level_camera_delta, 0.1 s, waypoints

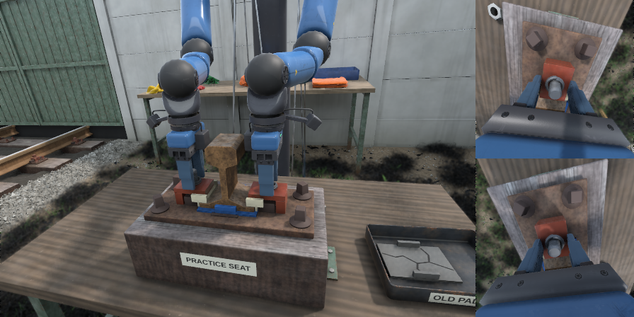R -123 282 550, 0 100 0, 26 0 97, 48. L 48 282 506, 0 100 0, -25 0 -97, 54. Base. Camera 486, -3 40 92, 100 7 0

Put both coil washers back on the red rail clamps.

R500500500500500500505 L500500500499499499500 B500500500
